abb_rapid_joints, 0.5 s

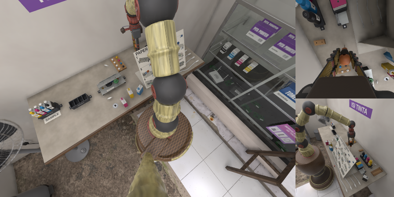R joints 30 16 21 85 -1 57 87, 549 -316 1017, 0 -1 -100, -89 45 -1, 32. Torso joints 179. Base. Camera 8 128 1649, 27 -28 -92, -73 -69 -1
MoveAbsJ [29.9,15.7,21.2,85.1,-1.0,57.4,87.3], vmax, fine, tool0;
g_MoveTo 31.9;
Set_torso [178.9];
Set_base [0.0,0.0,0.0];

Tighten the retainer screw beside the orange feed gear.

MoveAbsJ [28.5,12.9,18.6,84.4,-1.1,63.9,56.9], vmax, fine, tool0;
g_MoveTo 22.1;
Set_base [-0.1,0.1,0.0];
